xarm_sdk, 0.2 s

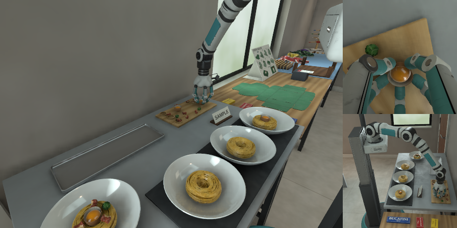R 604 -342 37, 0 0 -100, -10 99 0, 37, tips 0 -24 148, 24 -8 148, 16 22 148, -16 22 148, -25 -8 148. Base. Camera 201 557 456, 51 -73 -46, -83 -56 -3
arm.set_servo_cartesian([603.9, -341.6, 37.4, 180.0, -0.1, -174.1])
arm.set_gripper_position(198)
arm.move_thumb(0.0, -24.5, 148.5)
arm.move_index(24.1, -7.6, 148.1)
arm.move_middle(15.9, 22.1, 148.1)
arm.move_ring(-16.2, 22.4, 147.6)
arm.move_little(-24.6, -7.6, 147.9)
base.move(0.0, 0.0, 0.0)

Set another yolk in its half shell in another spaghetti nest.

arm.set_servo_cartesian([603.6, -341.0, 36.9, 179.9, -0.1, -174.1])
arm.set_gripper_position(114)
arm.move_thumb(0.0, -19.7, 145.2)
arm.move_index(18.3, -5.8, 144.8)
arm.move_middle(11.9, 16.0, 144.8)
arm.move_ring(-12.2, 17.3, 144.4)
arm.move_little(-19.8, -5.9, 144.6)
base.move(0.0, -0.1, 0.0)
